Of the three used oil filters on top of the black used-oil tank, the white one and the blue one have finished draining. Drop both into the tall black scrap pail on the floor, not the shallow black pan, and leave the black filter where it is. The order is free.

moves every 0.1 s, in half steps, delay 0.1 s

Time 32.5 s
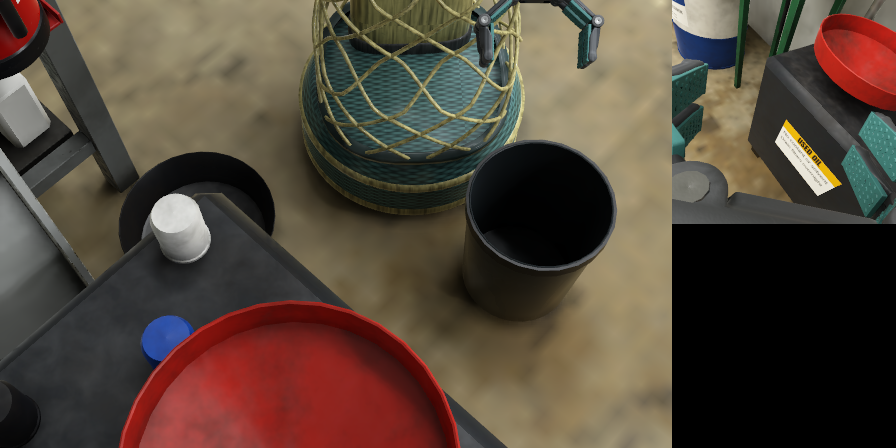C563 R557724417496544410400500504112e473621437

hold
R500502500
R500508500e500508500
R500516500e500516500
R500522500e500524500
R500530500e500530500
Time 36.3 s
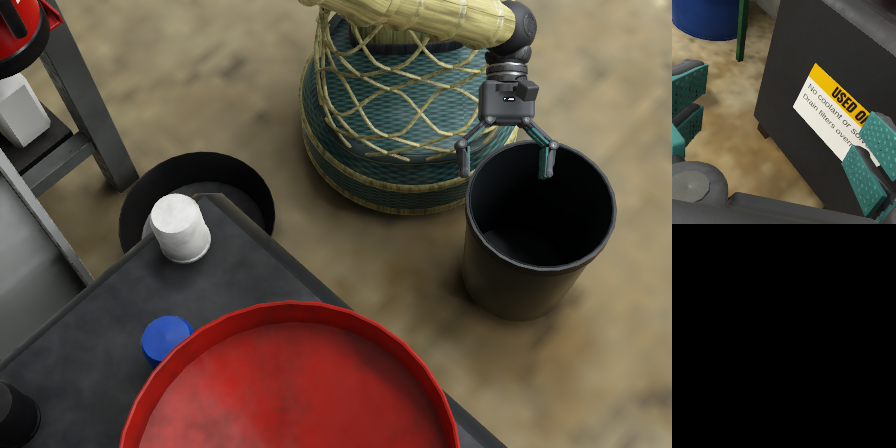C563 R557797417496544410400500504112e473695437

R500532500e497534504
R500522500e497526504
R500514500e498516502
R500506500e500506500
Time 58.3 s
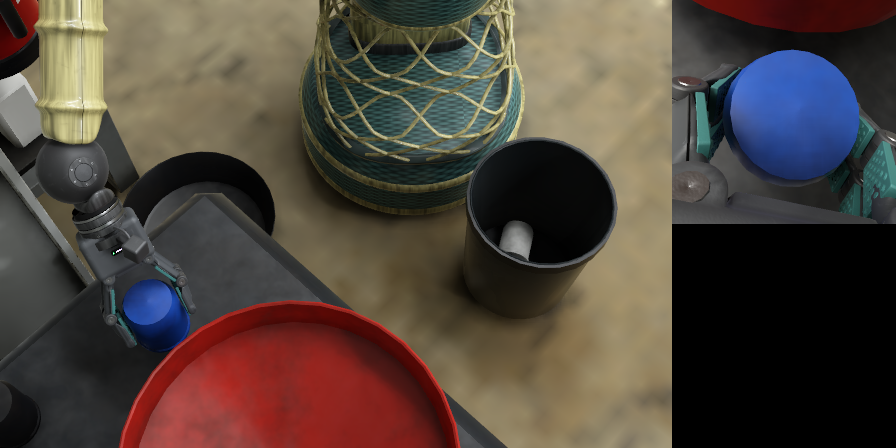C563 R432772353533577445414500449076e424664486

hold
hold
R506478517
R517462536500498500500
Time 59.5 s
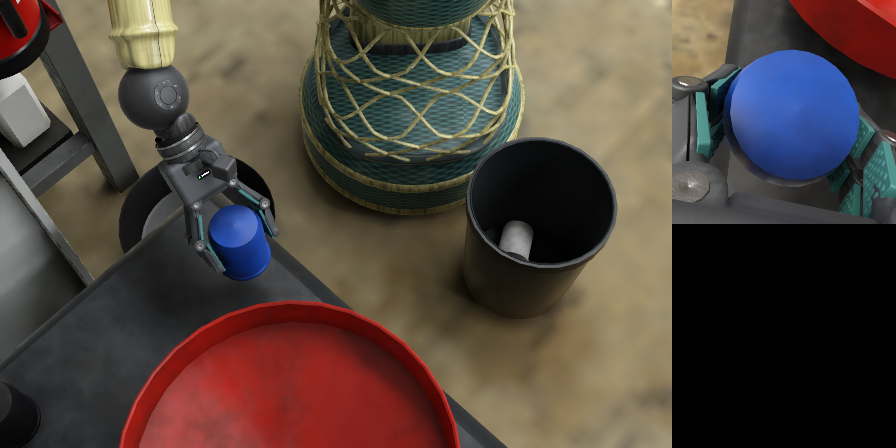C563 R465768379539575448420500440076e429652504

R597534550500488498500e479510495
R593538548498488498500e480514486
R593542546498488498500e479520479
R593544546500490498500e480524470
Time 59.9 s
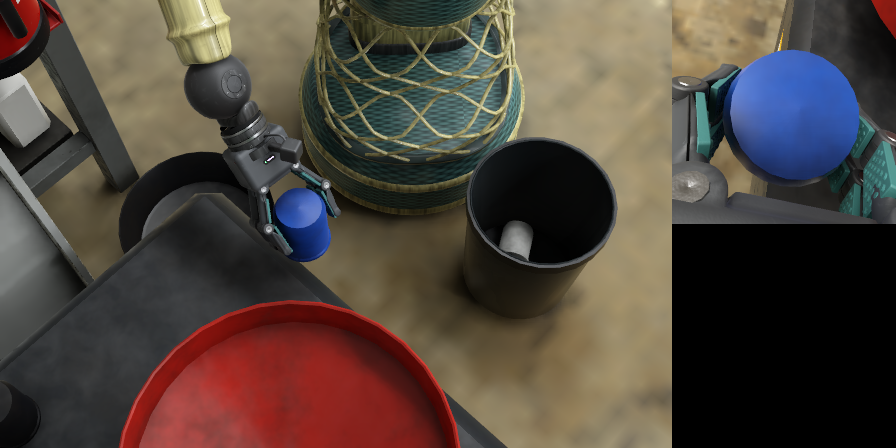C563 R485776389544575450425499433076e426654502

R591548547499490496500e479530462
R589548545497490496500e476536455
R587552545498490498500e477542447
R587554545500490498500e480548440
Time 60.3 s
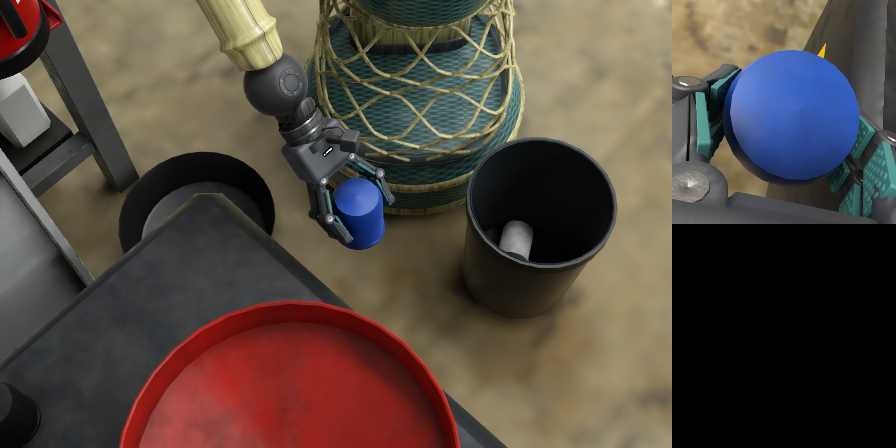C563 R505788399548574452430499429076e422661492

R585556545500490498500e483554434
R584558543500490498500e486560427
R582560544500492498500e492566422
R580562544499492496500e501570419
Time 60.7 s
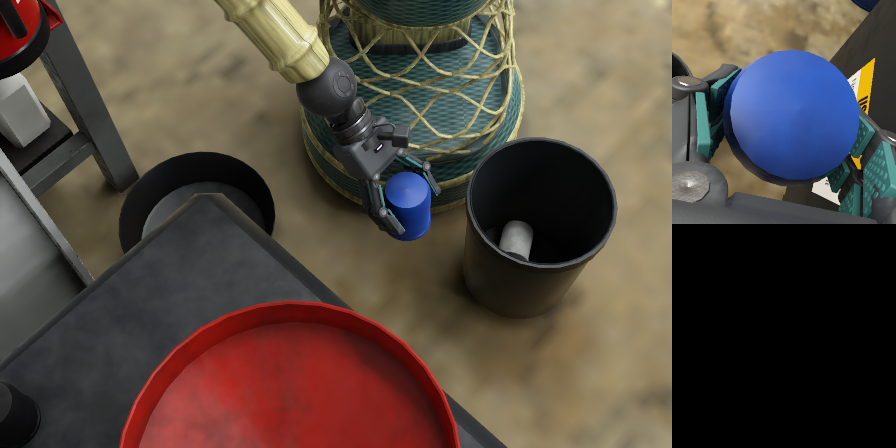C563 R523800408551573455435500424076e420673477

R581562546497492496500e509574416
R580564544498492498500e519578413
R578568544500494498500
R576568544500494498500
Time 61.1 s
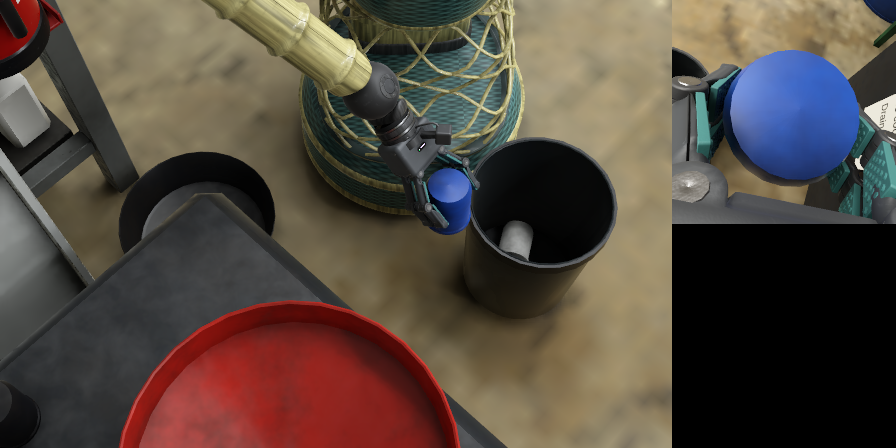C563 R541815417554572457439499421076e425689458

R574570545500494498500
R574572545500494498500
R572574545500494498500e563586427
R571576545
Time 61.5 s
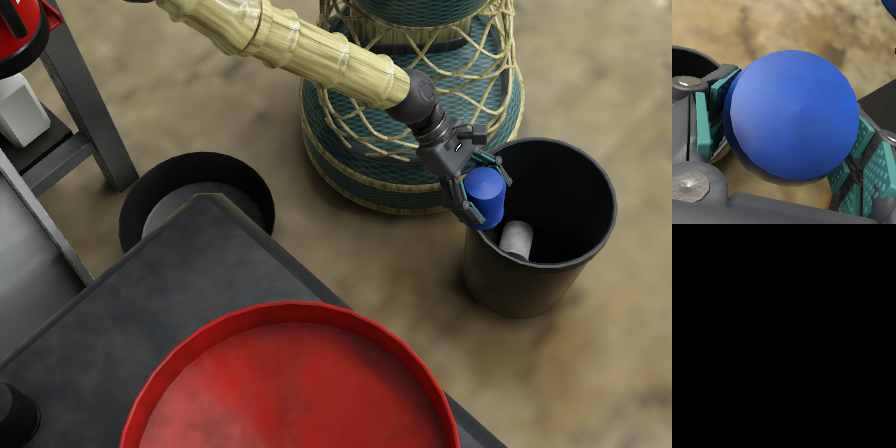C563 R557830427557571459442500419076e436707441

R571576545500496500500
R568578543500496500500
R566580544500496498500
R565582546e581600457
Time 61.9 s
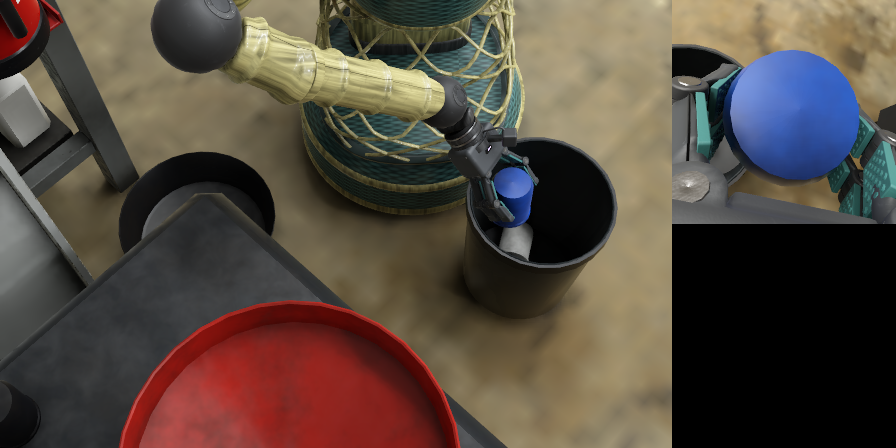C563 R572847436558571460444500417076e453727429

R562582544500498500500e582596465
R560584544500496500500e581600473
R558586543
R556588543
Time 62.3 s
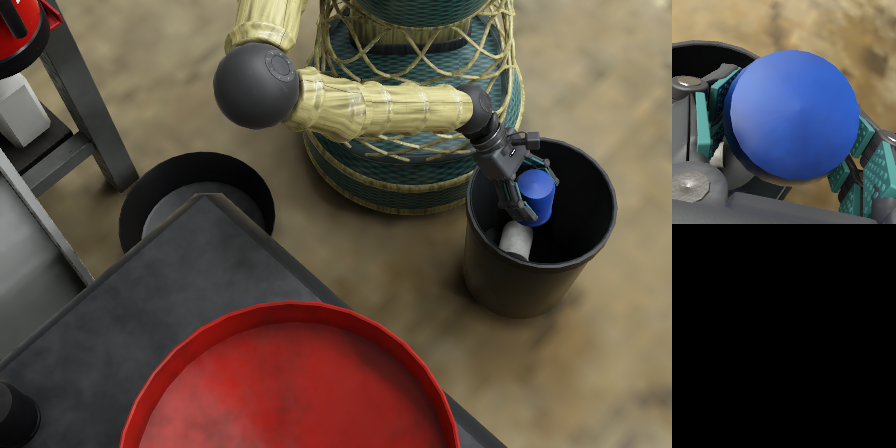C563 R585865445559571461446500416076e470748422

R554588543500498500500
R552590540
R547594538e565598504
R543594535e564594510
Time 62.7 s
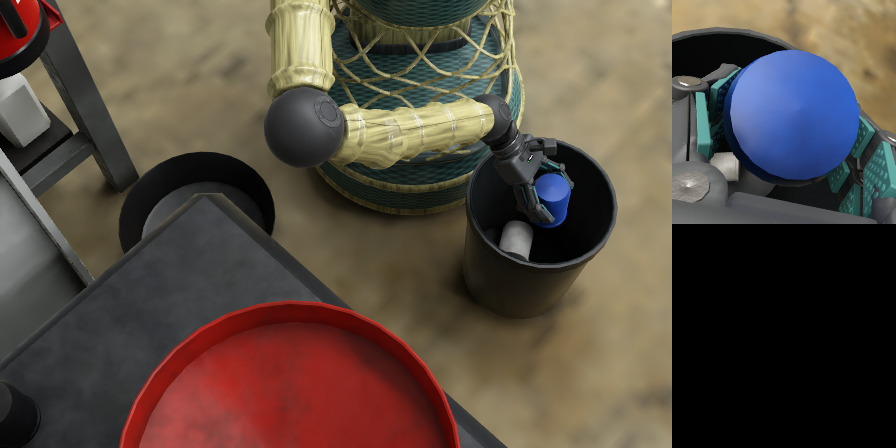C563 R595882453559571462446500416076e481765421

R536586526e548584512
R529576518e536574513
R517558510e522554511
R509544505500498500536e513536508
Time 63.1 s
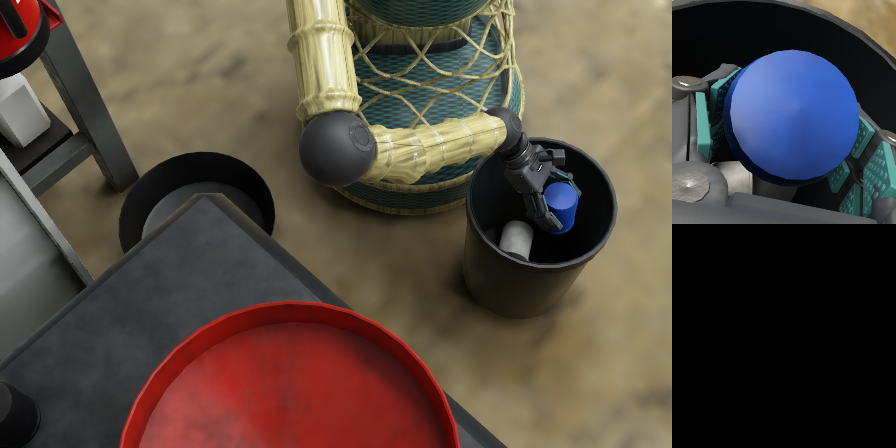C563 R603901458559571462446500416076e493786424

R504522499e503518504
Re502506502
R500500500
hold
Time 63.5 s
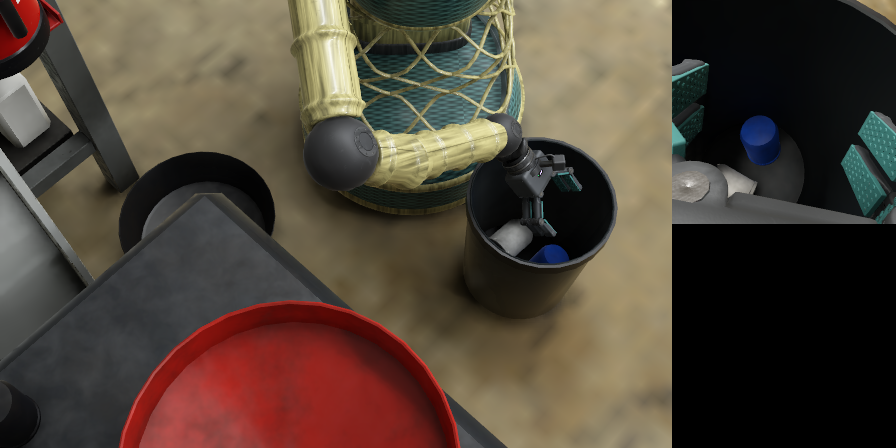C563 R604904458560571462447500415112e493788424

hold
hold
hold
hold
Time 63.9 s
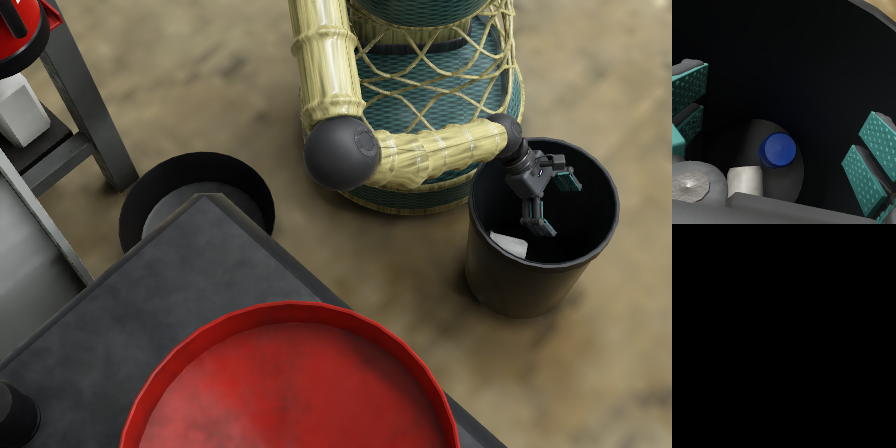C563 R604904458560571462447500415112e493788424

R498500498
hold
hold
hold
R496478503
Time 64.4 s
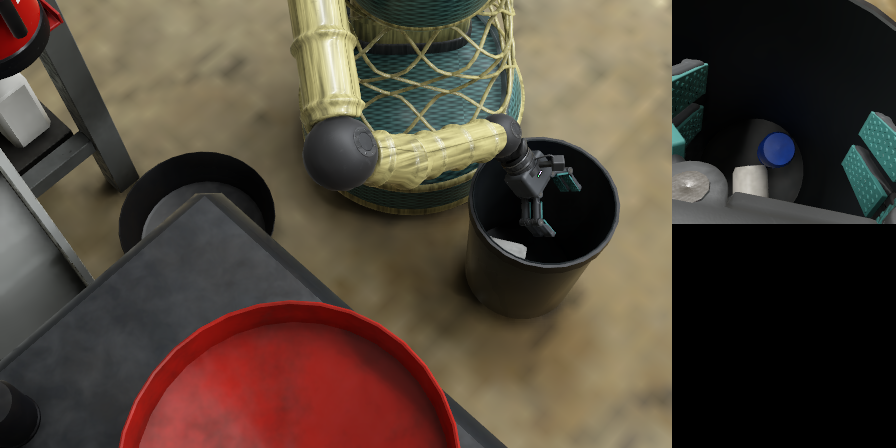C563 R603904458560571462447500415112e493788424

R493454505
R487430510
R481416513e489432491
R479412513e487426492
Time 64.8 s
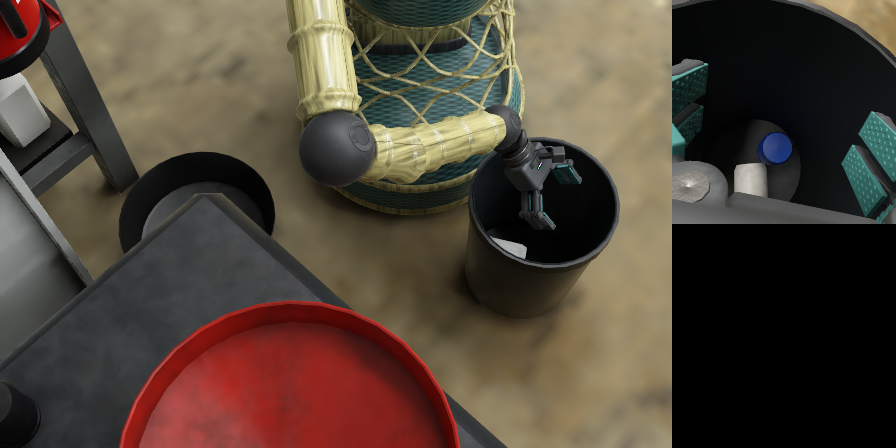C563 R601893459560571462447500415112e490777422

R479420513e487434496
R479440513
R485454510
R493476505
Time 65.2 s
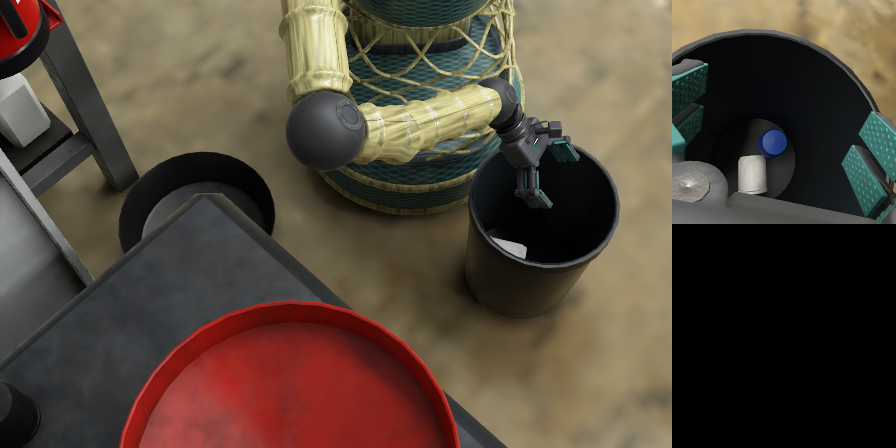C563 R596878462560571462447500415112e487765421

R498492500
hold
hold
hold
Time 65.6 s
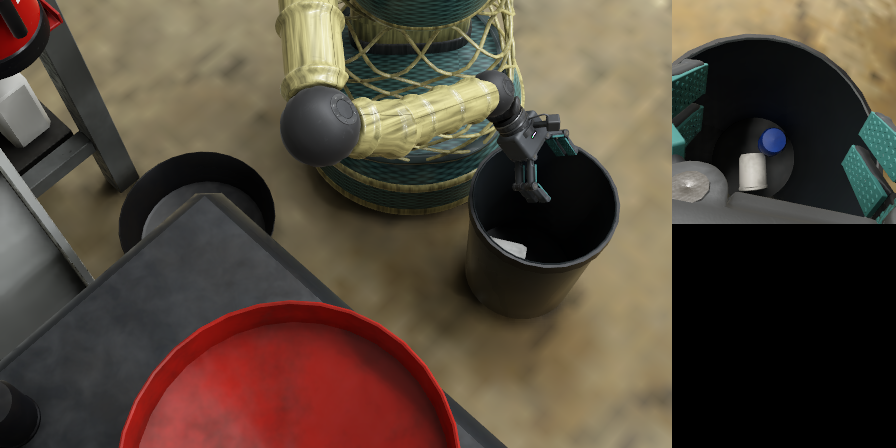C563 R596876462560571462447500415112e486765421

hold
hold
hold
hold
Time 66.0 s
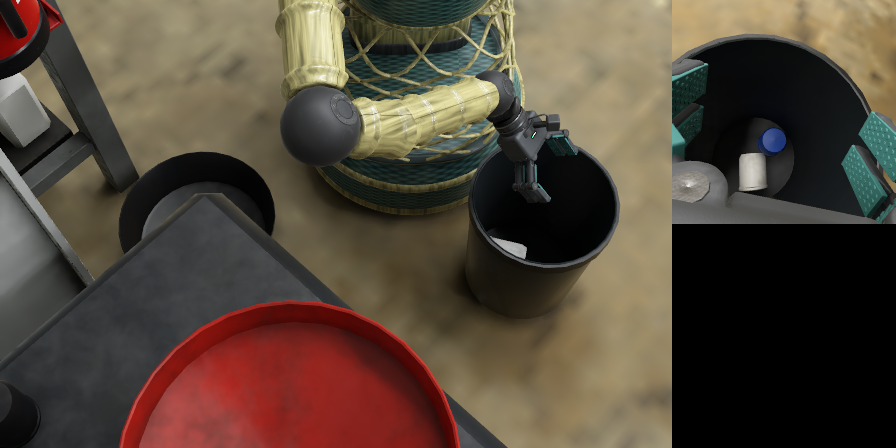C563 R596876462560571462447500415112e486765421

hold
hold
hold
hold
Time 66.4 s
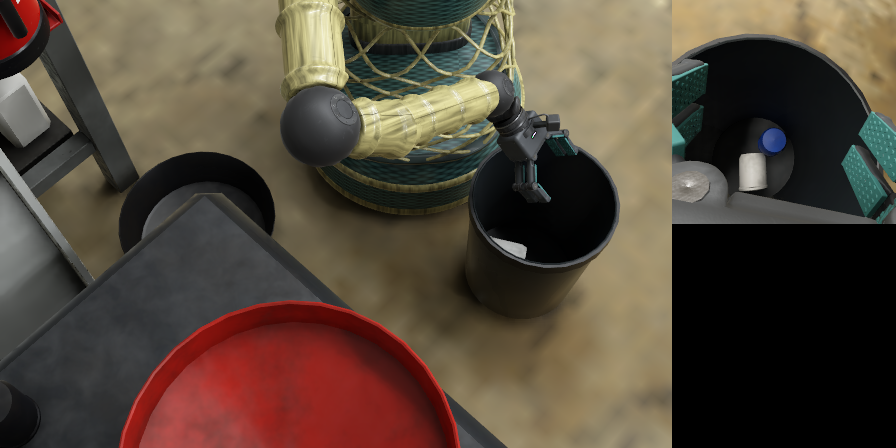C563 R596876462560571462447500415112e486765421

done
